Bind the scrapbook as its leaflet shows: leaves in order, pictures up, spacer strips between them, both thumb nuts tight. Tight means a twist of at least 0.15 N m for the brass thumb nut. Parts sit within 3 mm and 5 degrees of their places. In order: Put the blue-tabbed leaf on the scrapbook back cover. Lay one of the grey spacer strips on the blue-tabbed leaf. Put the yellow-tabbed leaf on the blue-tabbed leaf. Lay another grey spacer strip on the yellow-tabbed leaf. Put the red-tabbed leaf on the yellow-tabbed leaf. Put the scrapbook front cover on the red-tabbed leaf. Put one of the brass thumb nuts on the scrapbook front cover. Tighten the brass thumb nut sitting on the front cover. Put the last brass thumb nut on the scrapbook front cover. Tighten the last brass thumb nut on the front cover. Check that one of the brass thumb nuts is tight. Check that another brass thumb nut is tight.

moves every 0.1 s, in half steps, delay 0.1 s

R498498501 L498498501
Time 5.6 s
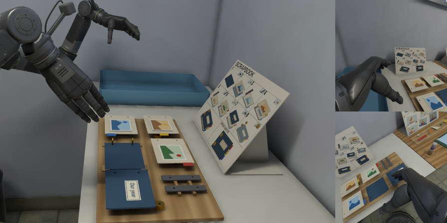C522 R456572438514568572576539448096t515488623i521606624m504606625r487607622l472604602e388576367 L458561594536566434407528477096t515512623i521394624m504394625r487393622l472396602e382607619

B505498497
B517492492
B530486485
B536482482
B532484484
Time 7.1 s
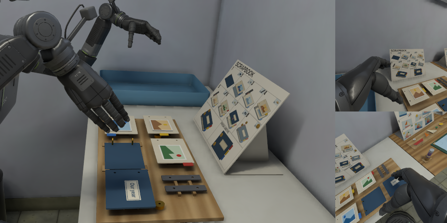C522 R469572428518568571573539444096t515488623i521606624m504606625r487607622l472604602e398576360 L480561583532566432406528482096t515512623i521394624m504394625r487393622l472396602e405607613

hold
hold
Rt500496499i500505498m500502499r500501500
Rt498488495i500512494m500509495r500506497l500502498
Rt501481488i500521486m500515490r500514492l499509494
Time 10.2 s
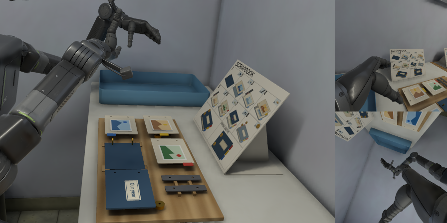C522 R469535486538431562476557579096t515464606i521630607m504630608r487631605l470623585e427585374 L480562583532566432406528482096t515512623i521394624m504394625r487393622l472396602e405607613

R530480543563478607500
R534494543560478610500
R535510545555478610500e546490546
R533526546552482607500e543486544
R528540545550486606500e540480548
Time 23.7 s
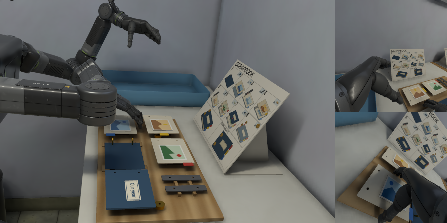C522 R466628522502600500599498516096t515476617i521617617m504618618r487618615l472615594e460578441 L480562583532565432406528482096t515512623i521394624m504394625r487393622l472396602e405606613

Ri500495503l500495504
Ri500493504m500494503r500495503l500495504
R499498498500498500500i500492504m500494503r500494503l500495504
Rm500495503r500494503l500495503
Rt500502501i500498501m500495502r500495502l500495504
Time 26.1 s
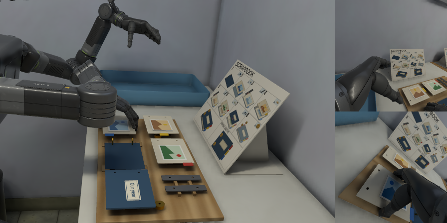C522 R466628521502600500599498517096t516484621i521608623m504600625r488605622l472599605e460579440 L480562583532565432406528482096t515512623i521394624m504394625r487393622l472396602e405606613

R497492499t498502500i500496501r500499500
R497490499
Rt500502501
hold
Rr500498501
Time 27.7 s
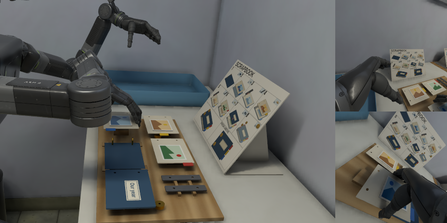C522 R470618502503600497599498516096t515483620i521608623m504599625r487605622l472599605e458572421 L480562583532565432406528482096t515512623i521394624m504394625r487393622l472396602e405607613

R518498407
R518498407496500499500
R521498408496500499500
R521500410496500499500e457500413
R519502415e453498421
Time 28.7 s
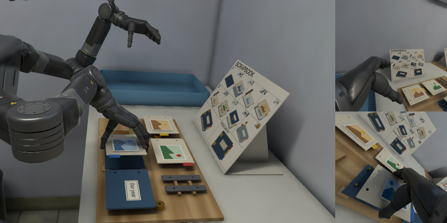C522 R477620468503600492599498517096t515483620i521608623m504599625r487606622l472599605e442574389 L480562583532566432406528482096t515512623i521394624m504394625r487393622l472396602e405607613

hold
hold
hold
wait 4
R498500507498502501500
R497504516
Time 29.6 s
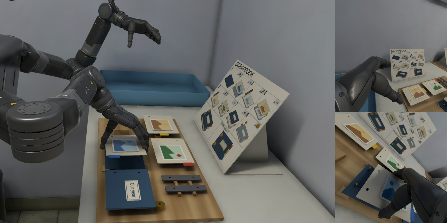C522 R477620469503600492599498516096t516483620i521608623m504599625r488605621l472599605e443574389 L480561583532566432406528482096t515512623i521394624m504394625r487393622l472396602e405607613

R496506525497502499500
R496508525496502499500
R495510523
R496510514
R496506508
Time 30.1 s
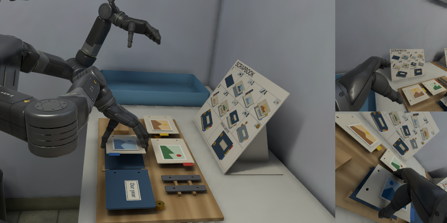C522 R476623474503599489599499515096t516483620i521608623m504599625r488605621l472599605e448575396 L480562583532566432406528482096t515512623i521394624m504394625r487393622l472396602e405607613

R498502501
R499504498
R499506498
R497508499
R497508499
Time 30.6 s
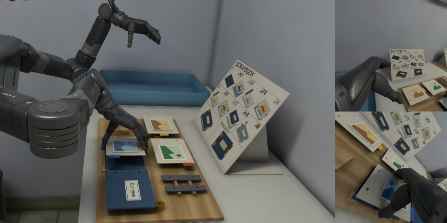C522 R476625475503599489599498515096t516483620i521608623m504599625r488605621l472599605e448577396 L480562583532566432406528482096t515512623i521394624m504394625r487393622l472396602e405607613

R497508499
R499508498
R499508498
R499506498
R497502499
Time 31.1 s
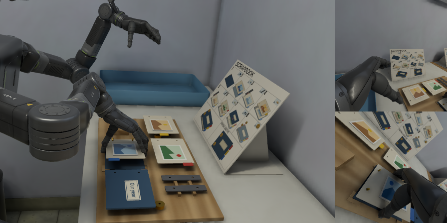C522 R477628475503599489599498515096t516483620i521608623m504599625r488605621l472599605e448578396 L480562583532566432406528482096t515512623i521394624m504394625r487393622l472396602e405607613

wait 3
Rt499501500i500499500m500499500
Rt500499500i500499500m500499500r500499500
Rt500499499i500501499m500501500r500501500l500501499
Rt500499499i500502499m500502500r500502500l500502499
Rt500498498i500503498m500503500r500503499l500503498
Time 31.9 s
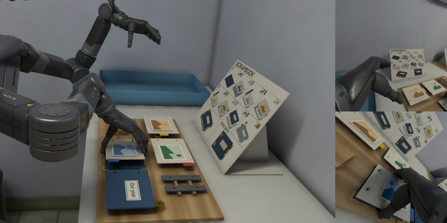C522 R476628475503599489599498515096t516481619i521608622m504600625r487606621l472599605e448578396 L480562583532566432406528482096t515512623i521394624m504394625r487393622l472396602e405607613

Rt500497498i500504498m500503500r500503499l500504498
Rt500493496i500509495m500512496r500508495l500511493
Rt500494497i500507496m500514494r500508495
Rt498498499m500513494r500509495l500509494
Rt499501500r500505497l500505496
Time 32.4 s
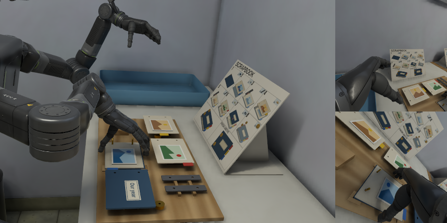C522 R476628475503599489599498515096t516474615i521617617m504614620r487615617l472611598e448578397 L480562583532565432406528482096t515512623i521394624m504394625r487393622l472396602e405607613

R499492498
R499484496504500501500l500501499
R499470496509500501500
R499458496512500504500e487480481
R499454498512498504500
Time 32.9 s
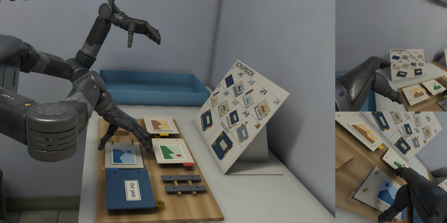C522 R476624475502600493599499515096t515476616i521618617m504618618r487619614l472613596e446576394 L480562583532565432406528482096t515512623i521394624m504394625r487393622l472396602e405606613

R499462496511498502500l500502498
R499476498507498502500
R499490498503500501500
hold
hold
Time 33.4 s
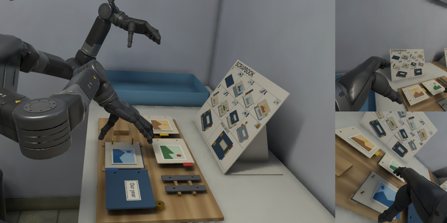C522 R477617475500600500599500516096t515476616i521618617m504618618r487619614l472613596e444574392 L480562583532566432406528482096t515512623i521394624m504394625r487393622l472396602e404606613

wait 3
Rt500501501i499498501m500493501r500499501
Rt502505504i497495504m500468500r500482503l500494504
Rt501508506i496491506m501436480r501439492l502465510
Rt501510506i496490506m502437460r502427464l505434492
Rt499508503i497492503m502463462r502449453l506436462
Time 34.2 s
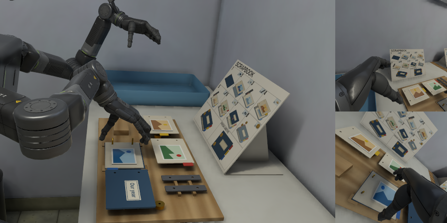C522 R476617475500600500599500516093t516481620i517612621m504567609r488575614l474589607e444574392 L480562583532566432406528482096t515512623i521394624m504394625r487393622l472396602e404606613

Rt499505502m501488476r502481462l505465457
Rl502492473
Rm501499495
Rr500500498
Rr500500498l500500498
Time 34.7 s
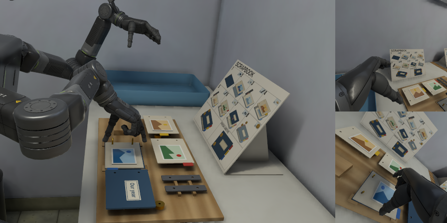C522 R476617475500600500599500516072t515488623i515606623m506544575r490540568l479538563e444574392 L480562583532566432406528482096t515512623i521394624m504394625r487393622l472396602e404606613

hold
Rl500500498
hold
R504496494500494500500t500505501i500488502l500501498
R513496489500486500500t500511501i500482498
R527494480502472499500t500511501i500483495
R542492468502456499500t500511499i500487487
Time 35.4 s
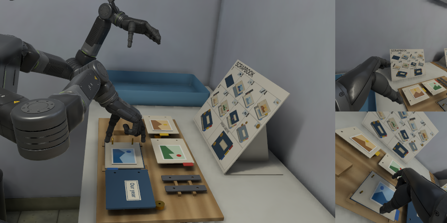C522 R478617473500600499597500523056t515496624i515590624m507544574r490540566l479539560e442574388 L480562583532565432406528482096t515512623i521394624m504394625r487393622l472396602e404606613

R551492459500444500500t500510494i501488486
R559494456500436500500t500512487i501490490
R563496455500432500500t501511484i501497495
R564500454502432499500t501510488i500498499
R564502454501432497500t499502499i500497499
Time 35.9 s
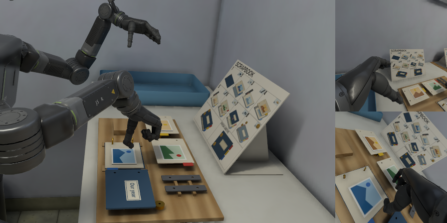C522 R493616463499600499573501569031t516514610i516575608m507544574r490540566l479539559e434577380 L480562583532566432406528482096t515512623i521394624m504394625r487393622l472396602e404606613

R564504454499432498500t499500503i501494499m500499498r500500498l500500498
R563508455499430498500t500502498i500498500m500499500r500501500l501500500e533510535
R561512457499430498500t501502496r500500501l500500501
R561514457501432497500r500500501
R558514459501436497500t500503499
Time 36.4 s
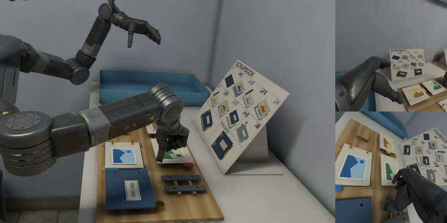C522 R509619451499600500521500598025t516518607i517572608m507543574r490540566l479539560e443580390 L480562583532566432406528482096t515512623i521394624m504394625r487393622l472396602e405607613

R547516465499448498500t500502499i500498499
R534510475499462498500t500503499i500497499m500500498r500500497l501500498
R518504485499476498500t500499500i500499500m500501500r499500500l501500500
Rt500502500i500499500m500500499r500500499l500500499
Ri500502500m500500501r500500501l500500501
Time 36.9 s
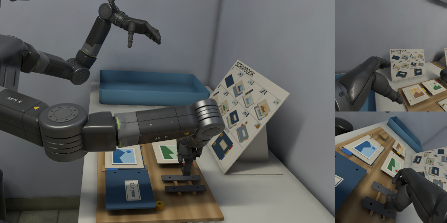C522 R519622445500600501485499599022t516520606i517570607m507543573r490540565l479539559e452580404 L480562583532566432406528482096t515512623i521394624m504394625r487393622l472396602e405607613

R497498499498500501500i500502500r500500501
hold
hold
hold
hold
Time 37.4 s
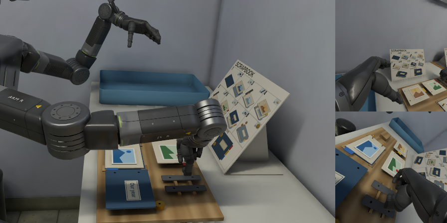C522 R519622445500600500484500599021t516522606i517572607m507543574r490540566l479539560e452580405 L480562583532566432406528482096t515512623i521394624m504394625r487393622l472396602e405607613

R501508502
R501518504
R501530504
R501532502
R498528501
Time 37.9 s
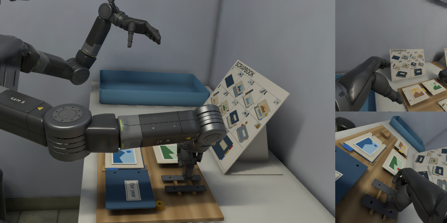C522 R520627445500600500484500599021t516522606i517572607m507543574r490540566l479539560e453583406 L480562583532566432406528482096t515512623i521394624m504394625r487393622l472396602e405607613

R497520499
R497508499
hold
hold
Rt501505500i500496500
hold
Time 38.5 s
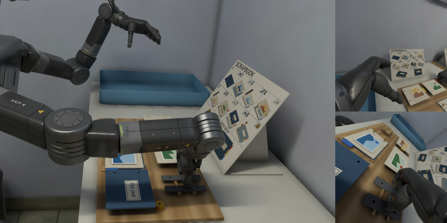C522 R520630445500600500484500599019t516523606i517571607m507543574r490540566l479539560e453584406 L480562583532566432406528482096t515512623i521394624m504394625r487393622l472396602e405607613

Ri500495500
Ri500496500
Ri500496500
Rt500501500i500496500
Rt500503500i500496500
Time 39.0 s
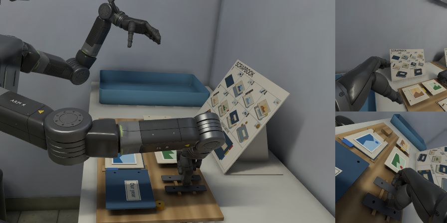C522 R520630445500600500484500599011t517528606i518564607m507543574r490540566l479539560e453584406 L480562583532566432406528482096t515512623i521394624m504394625r487393622l472396602e405607613

Rt500504500i500495500
Rt500499500i500499500
Rt500502499i500497499m500500499r500500499l500500499
R497500499t501503498i501497498m500500497r500500497l501500497
Rt501505498i501496498
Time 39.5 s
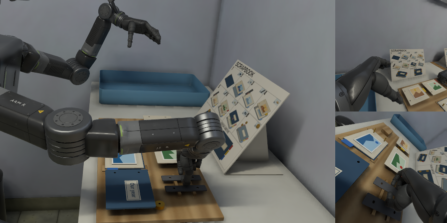C522 R520630445500600500484500599010t517528607i518563608m507543573r490540565l479539559e453584406 L480562583532566432406528482096t515512623i521394624m504394625r487393622l472396602e405607613

Rm500500497r500500497
Rm500500497r500500497l501500497
Rm500500497
Rm500500497r500500497
Rm500500497l500501498
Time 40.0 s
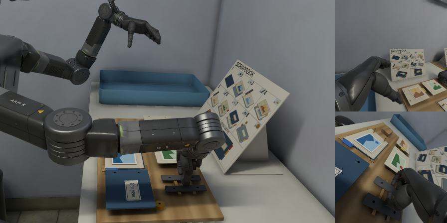C522 R520630445500600500484500599010t518529607i518564608m507543568r490540561l479539555e453584406 L480562583532566432406528482096t515512623i521394624m504394625r487393622l472396602e405607613

R498496501
R498484501m500501498r500501498
R496466501e500480500
R487442507m500501499r500501499l500501499e499470492
R474428517
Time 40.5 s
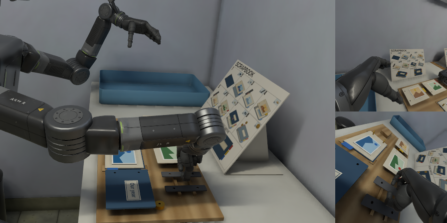C522 R519624446500600500484500599010t518529607i518564608m507544565r490541558l479540553e452581405 L480561583532566432406528482096t515512623i521394624m504394625r487393622l472396602e405606613

R451446536501500502500
R430474554t499503499r500502499
R419492564
R416496568501500502500e480504467
R417498565501500504500e485500476
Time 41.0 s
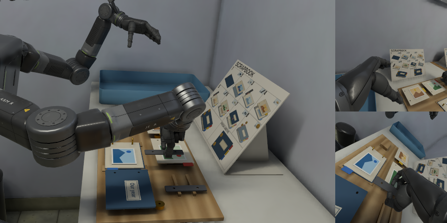C522 R502617460499600500484500599010t517529607i518564608m507545565r490542557l479541552e447580395 L480562583532566432406528482096t515512623i521394624m504394625r487393622l472396602e404606613

R417498565
R417498565
R417498567501500502500
R422504561
R430512554501500502500
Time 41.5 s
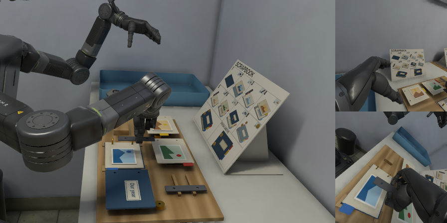C522 R482618477497600500484500599010t517529607i518564608m507545565r490543557l479541552e445581392 L480561583532566432406528482096t515512623i521394624m504394625r487393622l472396602e405606613

R453520535501500502500
R476524517e501506504
R491518505e501502502
hold
hold
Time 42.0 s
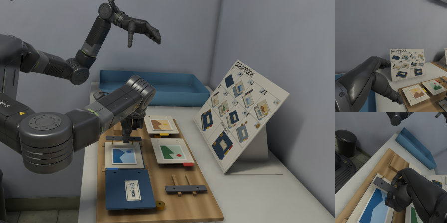C522 R475622482496600500485500599010t517529607i518564608m507545565r490543557l479541552e445582393 L480562583532566432406528482096t515512623i521394624m504394625r487393622l472396602e405607613

hold
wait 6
R497500503
R496500508
R496500512
R498500511
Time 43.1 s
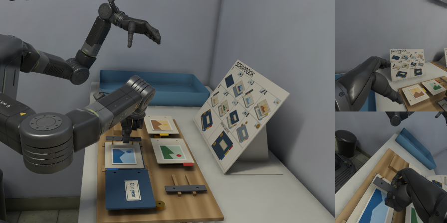C522 R475622484496600500484500599010t517529607i518564608m507545565r490543557l479541552e446582394 L480562583532566432406528482096t515512623i521394624m504394625r487393622l472396602e405606613

R497500510
R497500510
R495500510
R495500510
R495500510
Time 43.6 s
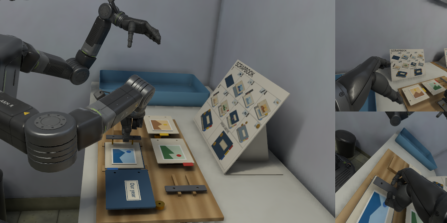C522 R475623487496600500485500599010t517529607i518564608m507545565r490543557l479541552e447583396 L480562583532566432406528482096t515512623i521394624m504394625r487393622l472396602e405606613

R495502510
R497502510
R497504510
R497504510
R496504506
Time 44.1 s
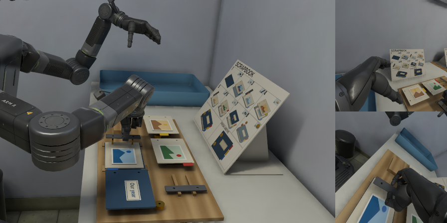C522 R474624489496600500484500599010t517529607i518564608m507545565r490543557l479541552e448583398 L480562583532566432406528482096t515512623i521394624m504394625r487393622l472396602e405606613

R498502501
R497504499
R497508499
R497510499
R499510498
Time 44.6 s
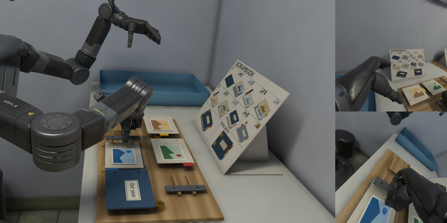C522 R474626490496600500484500599010t517529607i518564608m507545565r490543557l479541552e448584398 L480562583532566432406528482096t515512623i521394624m504394625r487393622l472396602e405606613

R499510498
R499510498
R499510498
R497498499
hold
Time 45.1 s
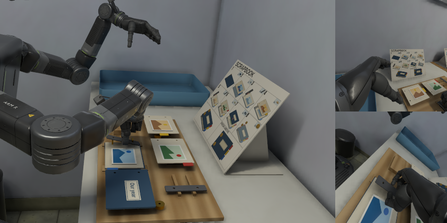C522 R474628490497600500484499599010t517529607i518564608m507545565r490543557l479541552e448585398 L480561583532565432406528482096t515512623i521394624m504394625r487393622l472396602e404606613

hold
R499498498t500504498
hold
hold
hold
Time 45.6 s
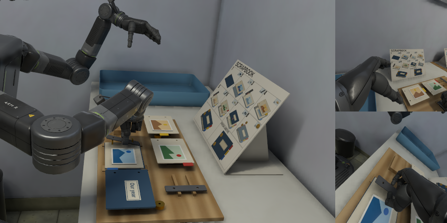C522 R474628490496600500484500599010t517529607i518564608m507545565r490543557l479541552e448585398 L480562583532565432406528482096t515512623i521394624m504394625r487393622l472396602e405606613

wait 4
R497494499
R497490499
R497488499
R497490499503500501500
hold
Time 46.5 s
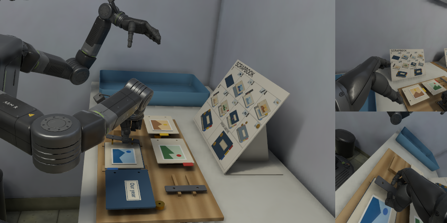C522 R474626490496600500484499599010t517529607i518564608m507545565r490543557l479541552e448585398 L480562583532565432406528482096t515512623i521394624m504394625r487393622l472396602e405606613

hold
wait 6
R497496499499500498500
R497496499501500496500
R495496498501502491500
R495496498501502491500
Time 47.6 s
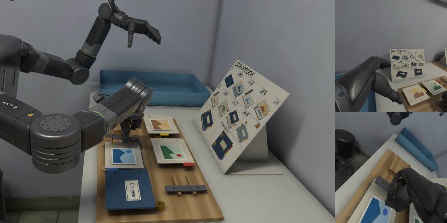C522 R474626490498600501485499599010t517529607i518564608m507545565r490543557l479541552e448585397 L480562583532565432406528482096t515512623i521394624m504394625r487393622l472396602e405606613

R497496497500500489500
R497496499502500489500
R497498499502500489500
R497500499501500491500
R497500499502500493500
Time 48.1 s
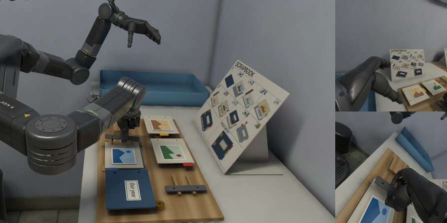C522 R474626490507600502485499599010t517529607i518564608m507545565r490543557l479541552e446584395 L480562583532565432406528482096t515512623i521394624m504394625r487393622l472396602e405606613

R497500499502500493500
R497502497502500493500
R499502498
R499502498
R499502498
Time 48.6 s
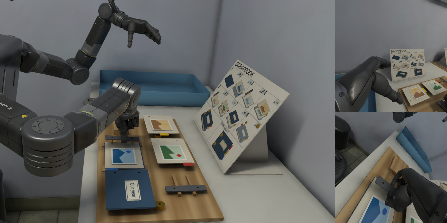C522 R474626490512599503485499599010t517529607i518564608m507545565r490543557l479541552e446585394 L480562583532566432406528482096t515512623i521394624m504394625r487393622l472396602e405606613

R499504498
R499504498
R497504499
R497502499
R497504499
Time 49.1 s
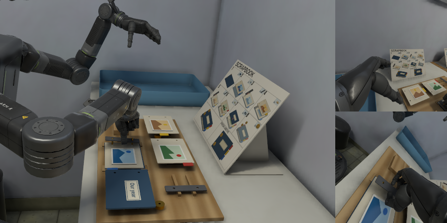C522 R474628490512599503485499599010t517529607i518564608m507545565r490543557l479541552e446585394 L480562583532566432406528482096t515512623i521394624m504394625r487393622l472396602e405606613

R497506499
R499508498
R499506498
R499506498
R497506499
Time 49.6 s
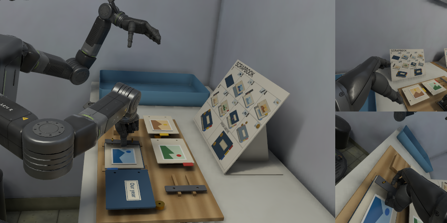C522 R474630490512599503485499599010t517529607i518564608m507545565r490543557l479541552e445586394 L480562583532566432406528482096t515512623i521394624m504394625r487393622l472396602e405606613

R497504499
hold
Rt501504498i500496499
hold
hold
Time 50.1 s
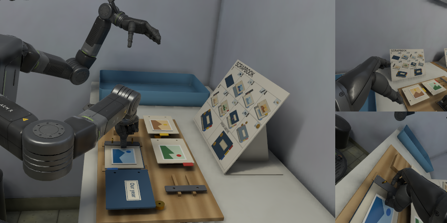C522 R474631490512599503485499599010t517529607i518564608m507545565r490543557l479541552e445587394 L480562583532566432406528482096t515512623i521394624m504394625r487393622l472396602e405606613

R499498498t501502499i501497499
Rt500500501i500499500
Rt500499500i500501499
Rt500498500i500502500
Rt500497500i500503500
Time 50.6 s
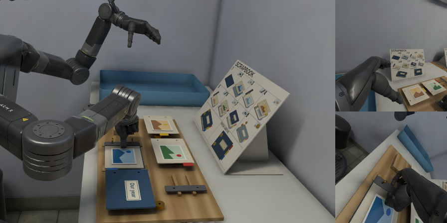C522 R474631490512599503485499599011t517529607i518564608m507545565r490543557l479541552e445587394 L480562583532566432406528482096t515512623i521394624m504394625r487393622l472396602e405606613

Rt499493501i499507500m500499504r500498503l500499502
Rm500500506r500497504l500500503
Rt499496499i499505499m500499507r500498507l500499503
Rm500500505
Rl500500502
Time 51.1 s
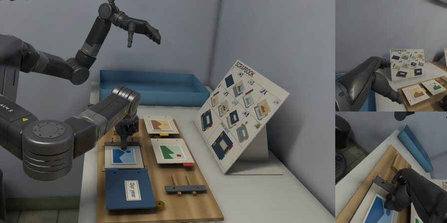C522 R474631490512599503485499599021t517522607i517572608m507544571r490540563l478540555e445587394 L480562583532566432406528482096t515512623i521394624m504394625r487393622l472396602e405606613

R497494499m499500502r500500502l500500502
R500484500499500504500
R500472500499500509500m500500501l500500502
R500460500496498514500l501499502
R500456500496498514500e512476517
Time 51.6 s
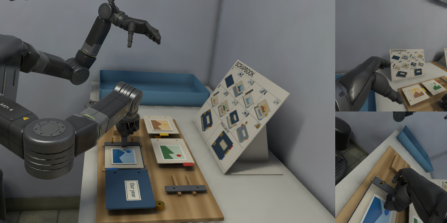C522 R474627490508600502485499599021t516522606i517572607m506544574r490540566l478540558e447585395 L480562583532566432406528482096t515512623i521394624m504394625r487393622l472396602e405606613

R500462500498498511500
R499474498498500507500
hold
hold
hold
